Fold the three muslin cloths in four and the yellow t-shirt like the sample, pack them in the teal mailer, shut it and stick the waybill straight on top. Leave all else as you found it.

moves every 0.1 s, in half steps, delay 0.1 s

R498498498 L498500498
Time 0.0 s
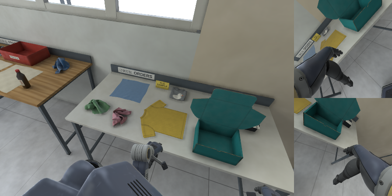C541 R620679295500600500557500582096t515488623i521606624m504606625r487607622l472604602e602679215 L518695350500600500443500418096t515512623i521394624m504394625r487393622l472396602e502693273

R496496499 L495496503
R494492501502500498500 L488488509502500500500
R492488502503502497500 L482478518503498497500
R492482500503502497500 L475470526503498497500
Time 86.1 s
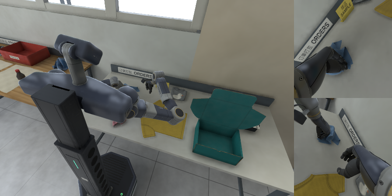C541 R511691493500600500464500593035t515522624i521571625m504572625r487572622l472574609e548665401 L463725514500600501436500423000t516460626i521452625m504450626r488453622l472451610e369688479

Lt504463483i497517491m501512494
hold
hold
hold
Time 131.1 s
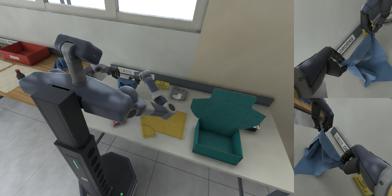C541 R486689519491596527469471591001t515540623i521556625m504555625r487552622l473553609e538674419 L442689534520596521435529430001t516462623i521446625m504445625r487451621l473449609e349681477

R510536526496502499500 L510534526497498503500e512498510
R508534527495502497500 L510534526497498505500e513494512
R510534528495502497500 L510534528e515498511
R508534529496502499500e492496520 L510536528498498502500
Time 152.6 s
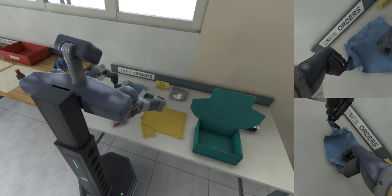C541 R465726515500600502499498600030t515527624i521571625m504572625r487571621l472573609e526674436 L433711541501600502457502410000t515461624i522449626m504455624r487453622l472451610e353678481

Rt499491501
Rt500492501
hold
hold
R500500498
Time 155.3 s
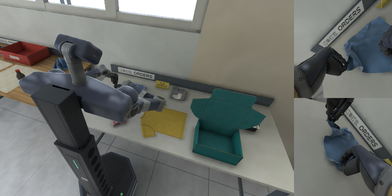C541 R465725515500600502499498600012t515533624i521559625m504561625r487554622l473557609e526674436 L433711541501600502457502410000t515461624i522449626m504455624r487453622l472451610e353678481

Rt500505499i500497500m500498500r500499500
Rt501508498i500495498m500497499
Ri500495498m500497499l500499500
Rt500505498r500499500l500498500
Rt500503499r500499500
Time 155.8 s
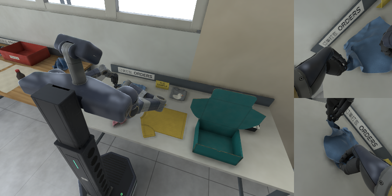C541 R465725515500600502499498600001t516540622i521554624m504557624r487553622l472554609e526674436 L433711541501600502457502410000t515461624i522449626m504455624r487453622l472451610e353679481

Rm500499500
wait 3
Rr500499500
R502496498 L500496498
R506488499500498500500i499498500 L502488500
R515476501502496500500 L504480501502500500500
R521464504502494502500 L504470501504500499500
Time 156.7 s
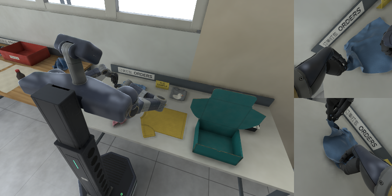C541 R467723516500600502497498600001t515540623i521554625m504557624r487552622l472554609e527673435 L433709542501600502457502410000t515461624i522449626m504455624r487453622l472451610e353678482

R526456505502492502500m500499500 L505462503504498499500
R528450506502492500500i500497499 L507456505503498497500
R533446509502492500500t501503499e524466497 L510454506503500497500
R536446513502492502500l500499500e525464494 L508452507504500499500
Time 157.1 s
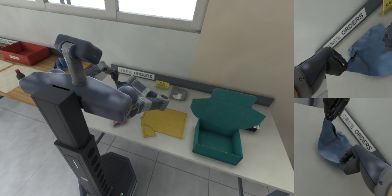C541 R472714517500600504492496600000t515540623i521554625m504556624r487552622l472554609e530670434 L435701543503600505458505410000t515461624i522449626m504455624r487453622l472451610e354675484

R536446515504492501500 L508454507506498499500
R536448517504492501500 L508452508
R537448519504492501500 L506452509503500497500e508472517
R537448519504492501500 L506454511503500497500e505470515
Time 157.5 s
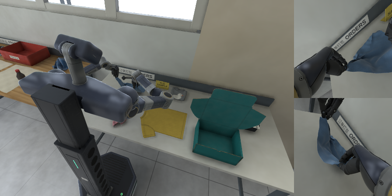C541 R481701522499600507485493599000t515540623i521554625m504556624r487552622l472553609e536661432 L437690546504600508458509410000t515461624i522449626m504455624r487453622l472451610e356669488

R535448519504492501500 L506456511504500499500
R531448520504492501500 L508454510504500499500
R529448520504492501500 L508454510503500497500
R527446521506492501500 L509454512503500497500
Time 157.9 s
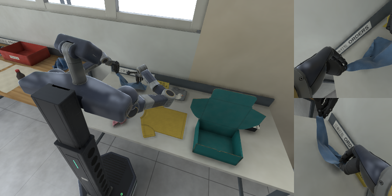C541 R488690527497599510479490597000t515540623i521554625m504556624r487552622l472553609e538656432 L439680548505599511458512410000t515461624i522449626m504455624r487453622l472451610e358664491

R525444519e504470507 L507454515506500499500
R523444520504496501500e502468510 L507456513
R521442520506494501500 L507454513504500499500
R520442518 L507454515503500497500
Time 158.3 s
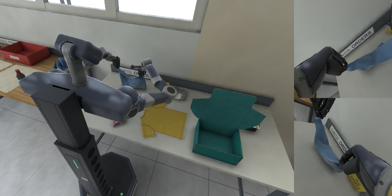C541 R493678532496599514475486596000t515540623i521554625m504556624r487552622l472553609e539650433 L441670552506599514458515410000t515461624i522449626m504455624r487453622l472451610e361658494

R518442518504496501500 L509456514503500497500e513468512
R518442518504496501500 L508456517504500499500
R518440518504496501500 L508456517506498499500
R516440519506494501500 L508456517
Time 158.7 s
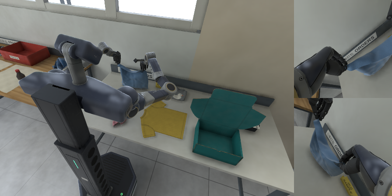C541 R497667536495599516473483595000t515540623i521554625m504556624r487552622l472553609e538646435 L442662556507598516459517411000t515461624i522449626m504455624r487453622l472451610e362653496

R513442520506494501500e489468517 L508458517503500497500
R510446516504496501500e487472517 L505462515503500497500
R507456513502498502500e487480515 L505468511504500499500
R504468509502498502500e490484512 L504476507
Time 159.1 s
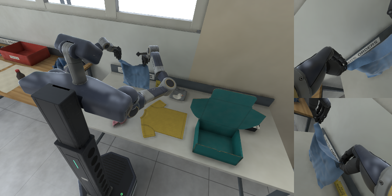C541 R500655540494598519469480593000t515540623i521554625m504556624r487552622l472553609e536640438 L444653560509598518459520411000t515461624i522449626m504455624r487453622l472451610e366648497

R503480503 L503486505
R502490500
hold
hold
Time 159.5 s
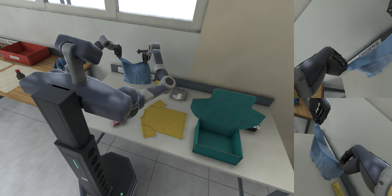C541 R501651541493598520469479593000t515540623i521554625m504556624r487552622l472553609e535637439 L445651561508598519459521411000t515461624i522449626m504455624r487453622l472451610e368645498

hold
hold
hold
hold
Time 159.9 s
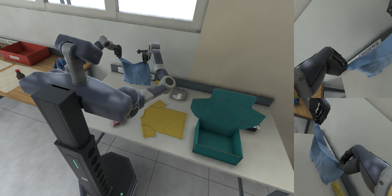C541 R501651541493598520469479593000t515540623i521554625m504556624r487552622l472553609e535638439 L445651561508598519459521411000t515461624i522449626m504455624r487453622l472451610e367645498

hold
hold
hold
hold
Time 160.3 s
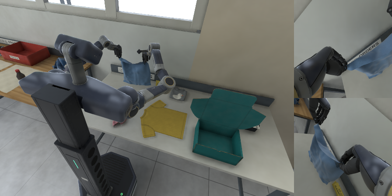C541 R501651541493598520469479593000t515540623i521554625m504556624r487552622l472553609e535638439 L445651561508598519459521411000t515461624i522449626m504455624r487453622l472451610e367645498

hold
hold
hold
hold
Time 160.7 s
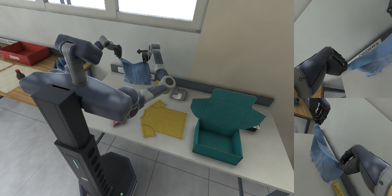C541 R501651541493598520469479593000t515540623i521554625m504556624r487552622l472553609e535638439 L445651561508598519459521411000t515461624i522449626m504455624r487453622l472451609e367645498

hold
hold
hold
R506500507 L500500508
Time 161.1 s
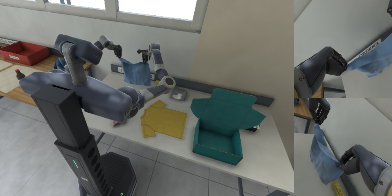C541 R501651541493598520469479593000t515540623i521554625m504556624r487552622l472553609e535638439 L445651561508598519459521411000t515461624i522449626m504455624r487453622l472451610e367645498

R510504516500498500500 L502502518
R516508525498496498500 L503506530498498500500
R521512528 L503512534496496501500
R515514523498498498500 L502516528496496501500
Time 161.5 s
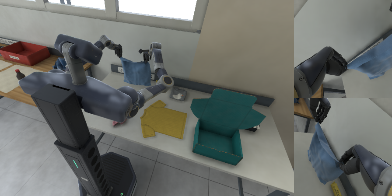C541 R504653547493598518467481592000t515540623i521554625m504556624r487552622l472553609e531637443 L446653567508598517460519410000t515461624i522449626m504455624r487453622l472451609e371645498

R509520512496496499500 L501520516498496500500
R501526496496498499500 L498528498498498502500
R494534483498500498500 L492534483498498502500
R492540473498500498500 L490538474498500500500e480526494
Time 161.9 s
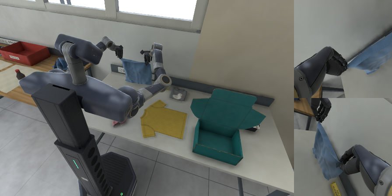C541 R505659547494599515465484592000t515540623i521554625m504556624r487552622l472553609e530640444 L445659568506599515462517409000t515461624i522449626m504455624r487453622l472451609e371647498

R489542470498500498500 L491542467496500501500e478526493
R489542468498500498500 L489542468e480528492
R489540468498500498500 L489540468496500501500e479530490
R489538470498500498500 L489540470
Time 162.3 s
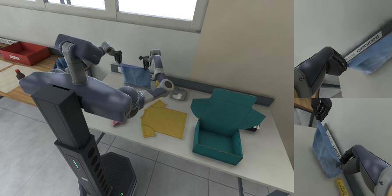C541 R503668542495599514465485593000t515540623i521554625m504556624r487552622l472553609e534645440 L443667562506599514462515409000t515461624i522449626m504455624r487453622l472451609e367652497

R489538470e514518481 L489536470498500500500
R489536470496500499500 L489536470496500501500
R489534468 L489536470
R489536468 L489534468497500503500
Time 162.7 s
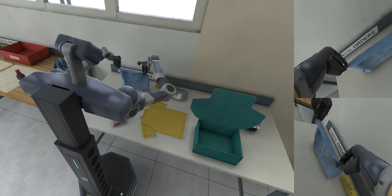C541 R501676535496599512465488593000t515540623i521554625m504556624r487552622l472553609e537649435 L441676556505599511462512408000t515461624i522449626m504455624r487453622l472451609e363658494

R489536468498500500500 L489534468
R489534468496500499500 L489534468498500500500
R489532468 L489534468498502500500
R487534468 L489534468496500501500e482520485
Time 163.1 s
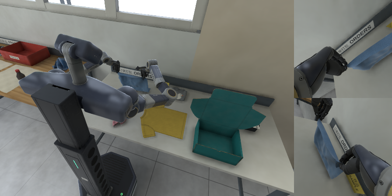C541 R498685528496599509465490593000t515540623i521554625m504556624r487552622l472553609e540656429 L438685549504599510462511408000t515461624i522449626m504455624r487453622l472451609e358666490

R489534468498500498500 L490534465496500501500
R488534466496500499500 L488532466
R488532466e506516480 L488532466498500502500
R488532466498500498500e506514480 L489532468497500503500
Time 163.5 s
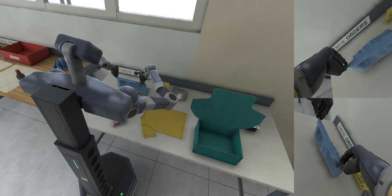C541 R496693521497600508465492593000t515540623i521554625m504556624r487552622l472553609e541660424 L436692541503600508462509408000t515461624i522449626m504455624r487453622l472451609e354671486

R488532466498500498500e504518481 L489532468496500501500
R489534468496500499500e502518483 L488532466496500501500
R489532468e502518481 L488534466
R486532466498498498500e502518481 L488532466498500500500
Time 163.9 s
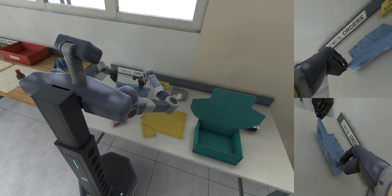C541 R493699514498600506465494594000t515540623i521554625m504556624r487552622l472553609e542663421 L434699535502600506462506408000t515461624i522449626m504455624r487453622l472451609e352675483

R486532466498498498500 L488532466496500501500
R488532466496500499500 L488532466497500503500
R488532466 L488532466497500503500
R488532464498500498500 L488532466496500501500
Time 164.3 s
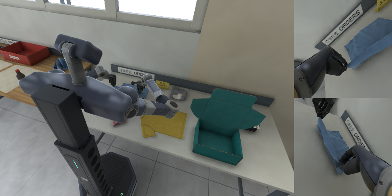C541 R491707507499600503465496593000t515540623i521554625m504556624r487552622l472553609e543667416 L431706528501600504462504408000t515461624i522449626m504455624r487453622l472451609e349681478

R488532464496500499500 L486530466496500501500e484518475
R486530464496500499500 L488528464e484516475
R486528464 L488528462498500500500e488518472
R486526462498500498500 L488526462496500501500
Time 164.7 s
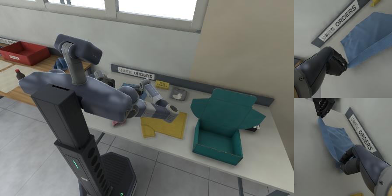C541 R488714499499600501465499594000t515540623i521554625m504556624r487552622l472553609e542673410 L428714519501600501462501408000t515461624i522449626m504455624r487453622l472451609e345686470

R487524460 L486526462
R487524460e500514473 L485524460
R487522460 L485522458500500502500
R488518462 L488518462
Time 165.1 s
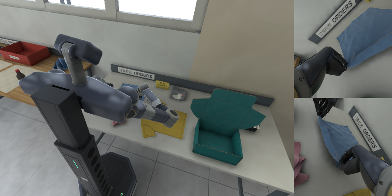C541 R485720490500600500465500594000t515540623i521554625m504556624r487552622l472553609e542677403 L425720511500600500462500408000t515461624i522449626m504455624r487453622l472451609e342691462

R487514468 L491514467
R491510475 L492510475
R494508481 L492508481
hold
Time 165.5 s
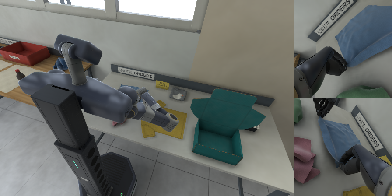C541 R483722485500600500465500594000t515540623i521554625m504556624r487552622l472553609e541679400 L423722506500600500462500408000t515461624i522449626m504455624r487453622l472451609e341693458

hold
hold
hold
Lt501492498
Rt500496501i500505501m500506501r499507501l499507501 Lt500500499i499498500m500492502r499491501l498493501
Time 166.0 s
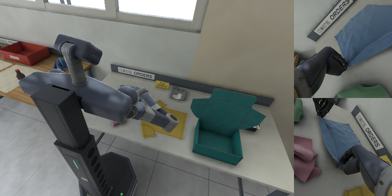C541 R483723484500600500465500594000t515540623i521554625m504556624r487552622l472553609e541679399 L423723505500600500462500408000t515461624i522449626m504455624r487453622l472451609e340693457

Rt500482502i500517502m500513501r500518501l498518502 Lt500516501i499486502m499478503r498477502l497479502
Rt500473502i500525501m500524501r500528501l500528500 Lt500524501i500470501m499467502r499471501l500467500
Rt500476501i500519500r501521499l500520500 Lt500525501i499477500m500469501r500474499
Ri500514499m500514500l501510499 Lm501483499r502486498
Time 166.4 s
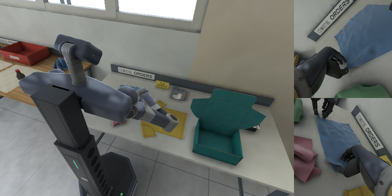C541 R483723484500600500465500594037t515521625i521573626m504573626r487573623l471574611e541679399 L423723505500600500462500408032t515477625i522430628m503430627r486429623l470426611e340693457

Rr500506499l501506499 Lt500507499i500493498r501492499l502494499
Li500495499m500499499
Rl501504499 Lr500498500
Lt500501500
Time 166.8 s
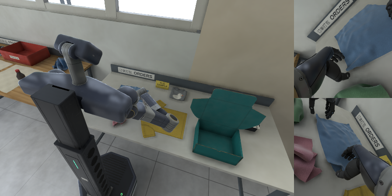C541 R483723484500600500465500594056t515512624i521582625m504582625r487582622l472583610e541679399 L423723505500600500462500408053t515487624i521419625m504418626r487418622l472416610e340693457

hold
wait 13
R500492498 L500490498
R500482498 L500480498
R500470498 L498470498e498486517
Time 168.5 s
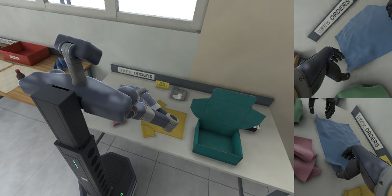C541 R483721485500600500465500594056t515511624i521582625m504582625r487582622l472584609e541679399 L423721505500600500462500408055t515488624i521419625m504418626r487418622l473415610e341693458

R502460498 L496460501
R504454499 L495452503
R508454500500504500500 L495450505500504500500
R511454502500512500500 L494450511500508500500
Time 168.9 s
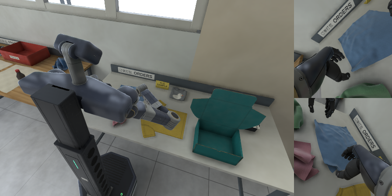C541 R484713485500600500465500594056t515511624i521582625m504582625r487582622l472584609e543676400 L422712506500600500461500408055t515488624i521419625m504418626r487418622l473415610e341690462

R515456505500518500500e509478514 L494452518500510500500
R520458506500520500500 L493454522500512500500
R526460509500522500500 L492456528500514500500e488466527
R533462509500522500500 L489456535500514498500
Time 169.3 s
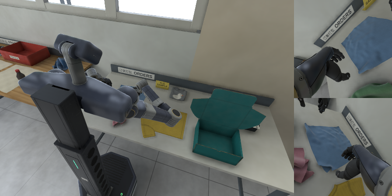C541 R488704486500600500478500598056t515511624i521582625m504582625r487582622l473584609e545671403 L421702510500600500454500411055t515488624i521419625m504418626r487418622l473415610e340685467

R537462510500522500500 L488458537502512498500
R542464513500522500500 L490464537502510500500
R546468514500522498500 L491470535500510500500
R546474514500518498500 L494478528500508500500
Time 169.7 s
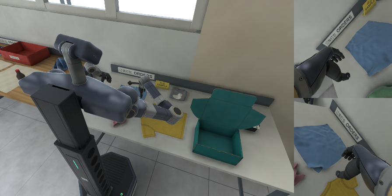C541 R498695489500600500497500600056t515511624i521582625m504582625r487582622l472584609e546667404 L419693520500600500445500417055t515488624i521419625m504418626r487418622l473415610e338677473

R542478513500516500500 L494484520
R533484509500512500500 L496492509
R522490505500510500500
R511494502
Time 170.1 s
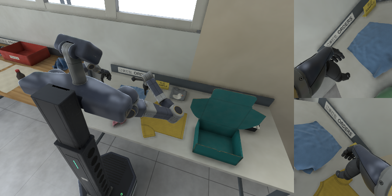C541 R505692492500600500506500600056t515511624i521582625m504582625r487582622l472584609e547665404 L418691523500600500443500418055t515488624i521419625m504418626r487418622l473415610e338675474

Re504492499
hold
L500498498500502500500
hold
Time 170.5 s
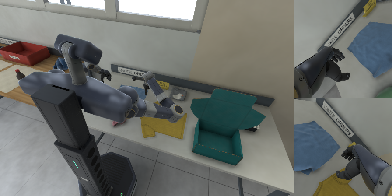C541 R506691492500600500508500600056t515511624i521582625m504582625r487582622l472584609e548664404 L418691523500600500443500418055t515488624i521419625m504418626r487418622l473415610e338675474

hold
R495504503 L506504499500496500500
R490510510500504500500 L514510499500494500500
R485516518502506500500 L524516497500492500500
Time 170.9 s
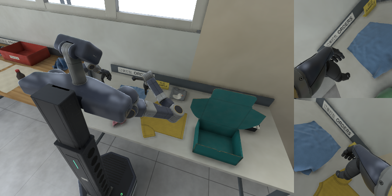C541 R505692493500600500508500600056t515511624i521582625m504582625r487582622l472584609e547664405 L419692523500600500444500417055t515488624i521419625m504418626r487418622l473415610e338675475

R482522522502506500500 L530522497502490500500
R478528523500508500500 L536528496502488500500e525508513
R479532525500510500500 L538530498502486500500
R478536523502510500500 L536534496502484500500
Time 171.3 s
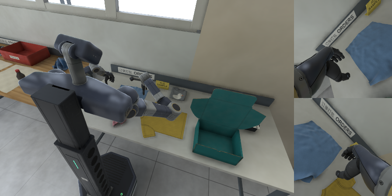C541 R501699499500600500515500599056t515511624i521582625m504582625r487582622l472584609e544667412 L427698523500600501452501412055t515488624i521419625m504418626r487418622l473415610e345677478

R482536522502510500500 L530536497500484500500
R483536518502510500500 L526536496500486500500
R487538513502510500500e483514518 L522536497502486500500
R490538510502510500500 L516538497502484500500
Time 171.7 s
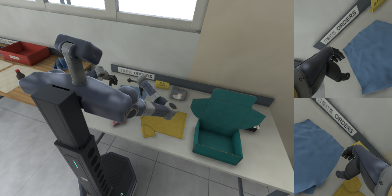C541 R497706503500600501521499598056t515511624i521582625m504582625r487582622l472584609e541671416 L433705522500600501462501408055t515488624i521419625m504418626r487418622l473415610e350681478

R493540506502510500500 L510538498502486500500
R497540503502508500500 L505540497502490500500e508516490
R498540500 L502540498500494500500e502514489
R498538498 L500538498e499514488
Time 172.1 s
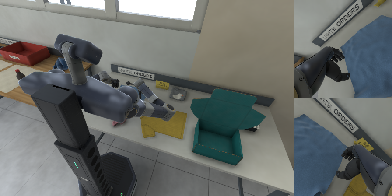C541 R496716505500600502528498596056t515511624i521582625m504582625r487582622l472584609e538676416 L435715522500600502471502404055t515488624i521419625m504418626r487418622l473415610e353685476

R500534498 L500534498e499512488
R500526498 L500526498
R500518498 L500520498
R500516498 L498516498
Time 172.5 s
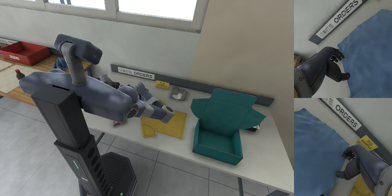C541 R496722505500600502528498596056t515511624i521582625m504582625r487582622l472584609e537678415 L435721522500600502471502404055t515488624i521419625m504418626r487418622l473415610e353687474

R500514498 L498514498
R500514498 L500514498
R500514498 L500514498
R500508498
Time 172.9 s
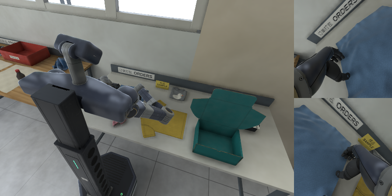C541 R496725505500600502528498596056t515511624i521582625m504582625r487582622l472584609e536680414 L435725522500600502471502404055t515488624i521419625m504418626r487418622l473415610e353689472

Rt500501500
L500502500
hold
Rt500505500i500496500m500496500r500496500l500497500 Lt500495500i500504500m500504500r500504500l500502500
Rt500512500i500488500m500488500r500488500l500489500 Lt500488500i500512500m500512500r500512500l500510500
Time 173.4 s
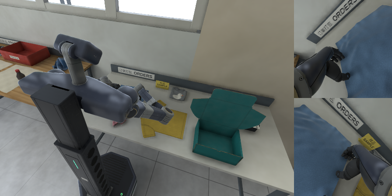C541 R496725505500600502528498596055t515512624i521582625m504581626r487582622l473583609e536680414 L435725522500600502471502404054t515488624i521419625m504419625r487418622l473416610e353689472

Ri500488500m500488500r500488500l500489500 Lt500488500i500512500m500512500r500512500
Rt500512500i500488500m500487500r500488500l500489500 Lt500489500i500512500m500512500r500512500l500509499
Rt500510500i500495500m500494500r500495500l500491500 Lt500490500i500505500m500505500r500506500l500509499
Rt500509500i500495500m500494500r500495500l500495500 Lt500491500i500505500m500505500r500506500l500504500
